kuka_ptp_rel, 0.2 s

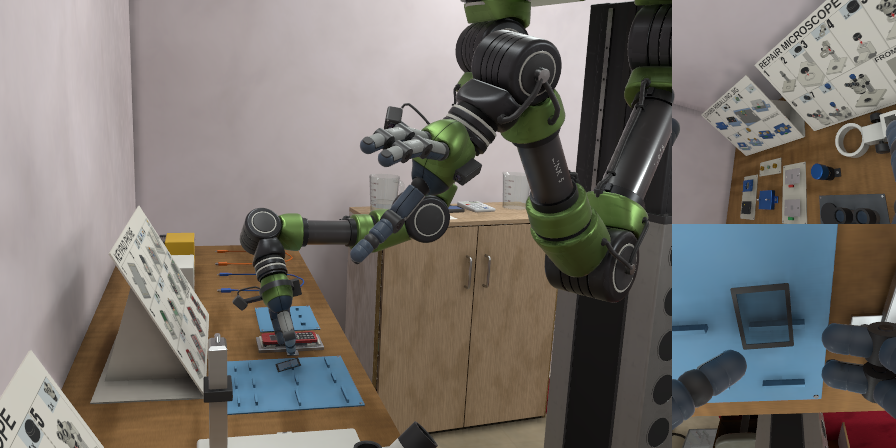R joints 9 18 76 43 -98 105, 547 -213 38, -21 8 -97, -25 -97 -3, 42, tips 0 -30 129, 12 29 131, -12 29 130. L joints 16 29 116 20 -112 30, 703 348 432, 90 24 -37, -19 -55 -81, 126, tips 0 75 145, 12 -74 147, -12 -74 147. Torso joints 720. Base. Camera 1049 942 557, -45 -87 -21, -89 45 3

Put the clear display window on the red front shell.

R: PTP_REL {A1 -0.55, A2 0.83, A3 -1.67, A4 -0.05, A5 0.26, A6 0.31}
R: GRIP(42.0)
